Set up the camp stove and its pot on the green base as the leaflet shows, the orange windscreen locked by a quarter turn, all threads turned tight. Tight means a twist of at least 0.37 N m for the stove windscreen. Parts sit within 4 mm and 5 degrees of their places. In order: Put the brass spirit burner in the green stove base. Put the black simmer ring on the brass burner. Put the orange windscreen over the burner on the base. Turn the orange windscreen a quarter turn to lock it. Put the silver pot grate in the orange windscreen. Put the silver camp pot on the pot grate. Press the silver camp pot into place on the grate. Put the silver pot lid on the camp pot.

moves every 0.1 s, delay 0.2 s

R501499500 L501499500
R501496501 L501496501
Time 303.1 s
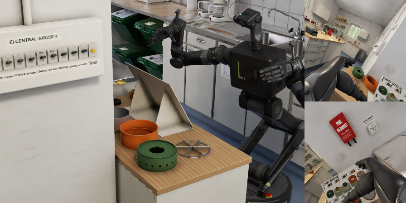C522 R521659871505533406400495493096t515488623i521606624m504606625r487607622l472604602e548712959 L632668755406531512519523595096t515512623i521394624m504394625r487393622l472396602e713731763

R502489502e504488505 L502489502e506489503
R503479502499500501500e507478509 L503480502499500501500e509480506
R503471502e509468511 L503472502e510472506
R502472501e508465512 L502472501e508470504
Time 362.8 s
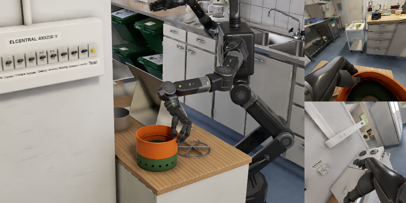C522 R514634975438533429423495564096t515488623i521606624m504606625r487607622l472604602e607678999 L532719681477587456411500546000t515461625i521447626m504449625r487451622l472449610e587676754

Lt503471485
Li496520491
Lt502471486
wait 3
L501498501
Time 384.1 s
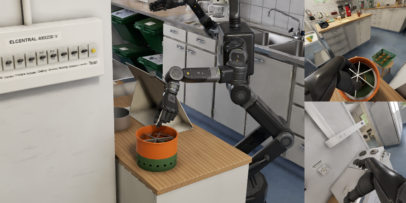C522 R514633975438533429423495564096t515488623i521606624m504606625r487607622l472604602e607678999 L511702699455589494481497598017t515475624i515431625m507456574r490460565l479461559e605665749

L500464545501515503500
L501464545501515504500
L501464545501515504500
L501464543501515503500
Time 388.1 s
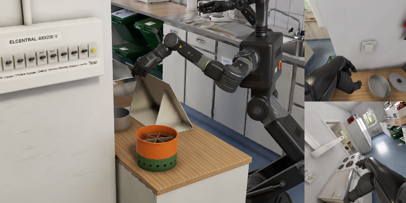C522 R593633954413533464461495592096t515488623i521606624m504606625r487607622l472604602e700678950 L486669751465582545576497565017t515475624i515431625m507456574r490460566l478461559e580660704

B477531461
B483523471
B489515481
hold
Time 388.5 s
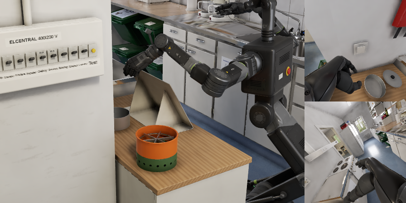C522 R612633941409533477473495596096t515488623i521606624m504606625r487607622l472604602e716679925 L479669754471582549584497555017t515475624i515431625m507456574r490460566l478461559e567660696

hold
hold
hold
hold
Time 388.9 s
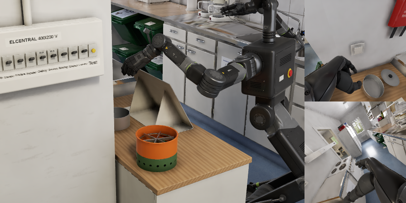C522 R615634940408533478475495597096t515488623i521606624m504606625r487607622l472604602e718679922 L478669756472582550585497553017t515475624i515431625m507456574r490460566l478461559e566660695

hold
hold
hold
hold
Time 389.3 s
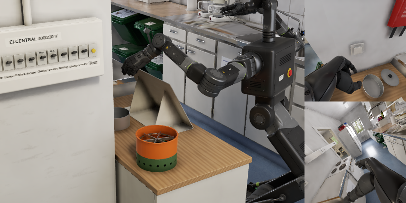C522 R615633939408533478475495597096t515488623i521606624m504606625r487607622l472604602e718678923 L478669755472582550585497553017t515475624i515431625m507456574r490460566l478461559e566660695

hold
Lt500504501i500495502m499500504r500500501
Lt499515502i500485502m499497521r500501514l501502505
Lt500526500i500473500m498475542r498489539l501500525
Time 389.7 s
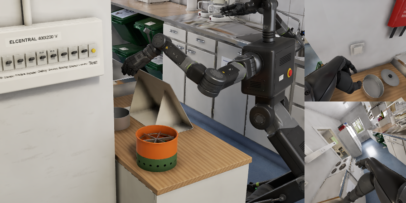C522 R615633939408533478475495597096t515488623i521606624m504606625r487607622l472604602e718678923 L478669755472582550585497553018t515476625i515429626m506457575r490460566l478461559e566660695

Lt500530498i504472498m497452543r497454552l497477546
Lt500522497i506484498m499444526r497437538l491442538
Li505491498m500468509r500448513l492439514
Lm501483500r501479499l497465497
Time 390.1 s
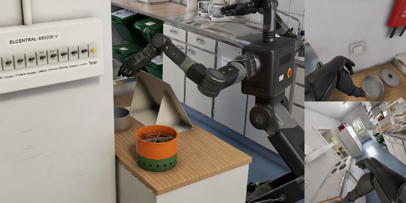C522 R615633939408533478475495597096t515488623i521606624m504606625r487607622l472604602e718678923 L478669755472582550585497553089t515509624i519398625m503411625r487419623l475436608e566660695

Lm500493499r500491498l501488495
Lr500496499l501495498
Ri499500500m500493500r500499500 Lm500498500l500496498
Ri497500500m500467494r500480501l501492504 Ll500497498
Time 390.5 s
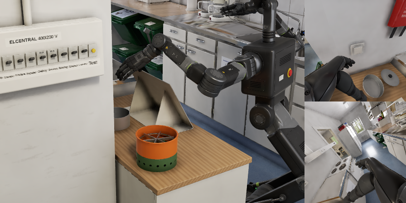C522 R615633939408533478475495597096t515488623i521606624m504606625r487607622l472604602e718678923 L478669755472582550585497553096t515512623i521394624m504394625r487394622l472399604e566660695

Ri495500500m501445473r501448487l503463506
Rm502451457r502439457l507439486
Ri497500500m502475462r502461448l506449460
Rm501493480r502488463l504476457
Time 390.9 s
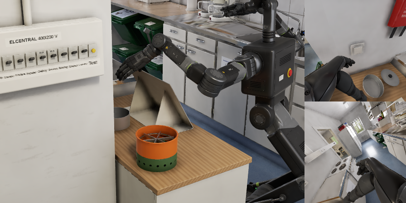C522 R615633939408533478475495597074t515488623i517604624m505551598r489552605l475562606e718678923 L478669755472582550585497553096t515512623i521394624m504394625r488393622l472396602e566660695

Rm500498493r501499489l500497473
Rm500499495r500500498l500501490
Rt500502501i500493502m500500496r500500497l500501496 L499501501t500498501i500503501m500503500r500503500l500502501
Rt500508501i500488501 L493508503t500492501i500508501m500509500r500509500l500506504
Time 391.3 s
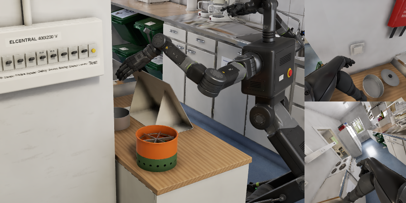C522 R615633939408533478475495597071t515488623i515605624m506543577r490540570l479539562e718678923 L478669755472582550585497553096t515512623i521394624m504394625r488393622l472396602e566660695

Rt500512501i500485501 L486518507t500488501i500511501m500512500r500512500l500508505
Rt500513501i500489500 L478529511501501501500t500487501i500512500m500512500r500512500
Ri500489500 L472537514501502502500i500511500m500512500r500512500l500507503
Ri500488500 L469542515501502502500i500512500m500512500r500512500l500509503
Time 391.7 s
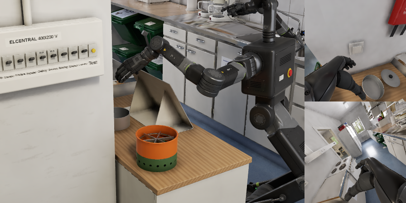C522 R615633939408533478475495597052t515499626i515589625m506544574r490540566l478539560e718678923 L474675758472582550585497552079t515500626i521407625m504406625r488406622l472403606e564661696

Rt500503498i500489500 L468544516501502502500t500497498i500512500m500512500r500512500l500509502
Rt500508499i500495500 L467545516502502502500t500492499i500512500m500512500r500512500l500511501
Rt500511500i500495500 L467545516t500490500i500512500m500512500r500512500l500512500
Rt500512500i500496500 L467544516501501502500t500489500i500512500m500512500r500512500l500511500
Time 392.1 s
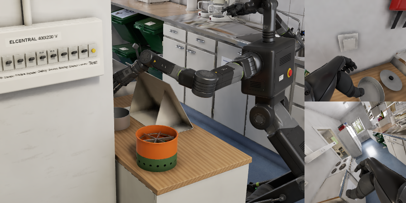C522 R615634939408533478475495597038t515507624i515576626m506544574r490540566l478539560e718678923 L461693764472580553587498549056t515493624i521422626m504422625r488422622l472416609e557664702

Rt500502500i500499500 L468543516501501502500t500489500i500506500m500505500r500505500l500511500
Rt500506499i501490498m500500499r500500499l500500499 L471542514501502502500t500489500i500504500m500505500r500504500l500505500
Rt500501500i500499500m501500500r500501500 L476539512501501502500i500501500m500501500l500505500
Rt500504500m500500501 L486530507501501502500t500498499i500504499m500503499
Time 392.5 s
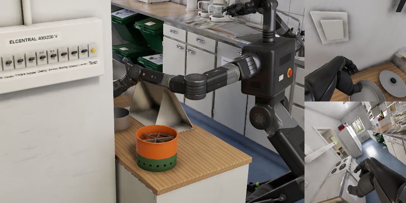C522 R615634939408533478475495597026t515516624i516571625m506544574r490540566l478539560e718678923 L448710770472579555588499547032t515479624i521433626m504432625r488432622l472429609e549671711

Rt500505500i500498500m500500501 L494519503t500499500i500501500m500501500
Rt500514498i501486497m500500497r500500497l501500498 L499509500t500498500i500501500
Rt500501500i499500500m500500499r500499500l501500500 L500504501t501492499i500503499m500501500
Ri499507501m500500501 Lt500498500i500499500m500501500
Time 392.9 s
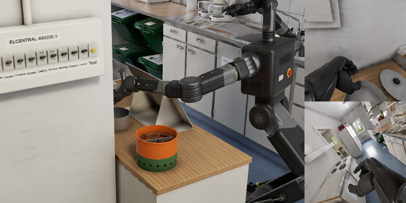C522 R615634939408533478475495597015t515524624i516565624m506543574r490541565l479539559e718678923 L444719771471578556589500546026t515475624i521435625m504434625r488434622l472432609e547675714

Rr500500501 L500500500t500498500i500501500
Lt500501500i500498500m500499500
Li500499500
hold
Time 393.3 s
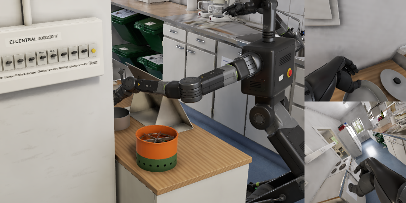C522 R615634939408533478475495597022t515521624i515572625m506543574r490540566l479539559e718678923 L444720772471578556589500546022t515472624i521435625m504435625r488434622l472432609e547675714

hold
hold
hold
L501498500
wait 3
L500510501
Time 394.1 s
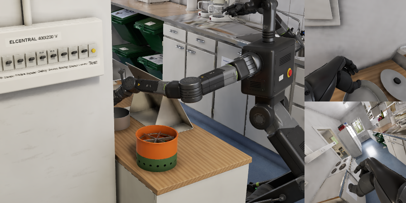C522 R615634939408533478475495597022t515521624i515572625m506543574r490540566l479539559e718678923 L444720771471578556589500546023t515472624i521435625m504434625r488434622l472432609e547675714

L500520501
L500529501e499506504
L500528500e499506504
L501523500e498505504
